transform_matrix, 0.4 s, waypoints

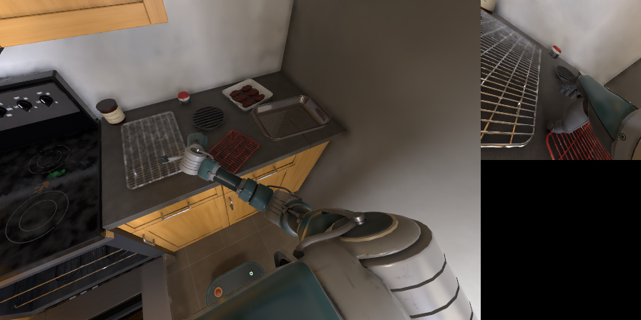R 637 -63 949, 35 -10 -93, 89 -27 36, 70, tips 15 4 124, 21 89 126, 4 89 125, -12 90 121, -27 92 108. Base. Head -25 55. Camera 119 -33 1552, 52 -24 -82, -42 -91 0
matrix: 0.293 0.890 0.350 0.637 0.956 -0.275 -0.102 -0.063 0.005 0.365 -0.931 0.949; gripper: 0.070; thumb: 0.015 0.004 0.124; index: 0.021 0.089 0.126; middle: 0.004 0.089 0.125; ring: -0.012 0.090 0.121; little: -0.027 0.092 0.108
base: 0.000 0.000 0.000
head: -0.437 0.959

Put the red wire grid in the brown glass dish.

matrix: 0.316 0.879 0.356 0.620 0.949 -0.295 -0.114 -0.068 0.005 0.374 -0.928 0.949; gripper: 0.071; little: -0.027 0.092 0.109
head: -0.436 0.959
